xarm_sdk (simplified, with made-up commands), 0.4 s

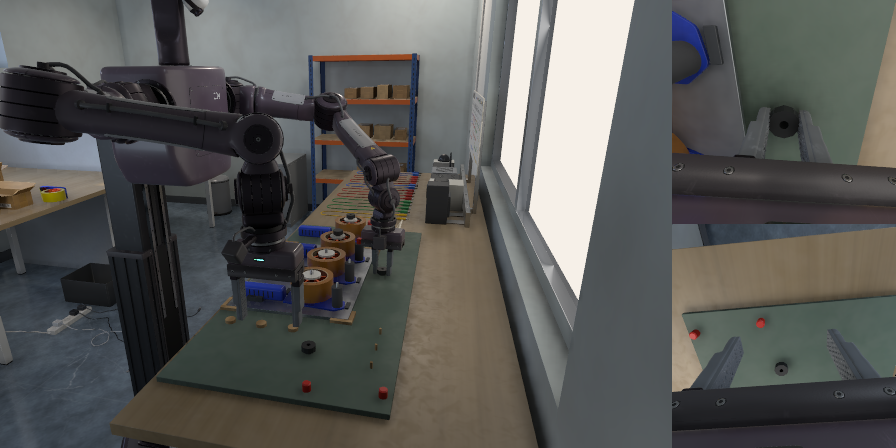R 441 -424 179, 0 0 -100, -100 0 0, 84. L 554 114 26, 0 0 -100, 99 -11 0, 27. Base. Camera 698 -1017 551, -22 92 -32, 97 23 -1
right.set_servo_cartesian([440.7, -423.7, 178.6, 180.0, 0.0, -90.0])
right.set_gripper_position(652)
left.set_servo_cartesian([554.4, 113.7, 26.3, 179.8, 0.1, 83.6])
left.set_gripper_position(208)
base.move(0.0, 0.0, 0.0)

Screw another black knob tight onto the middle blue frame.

right.set_servo_cartesian([440.8, -423.7, 178.5, 180.0, 0.0, -90.0])
left.set_servo_cartesian([554.8, 113.3, 36.5, 180.0, 0.1, 83.6])
left.set_gripper_position(6)
base.move(0.0, 0.1, 0.0)
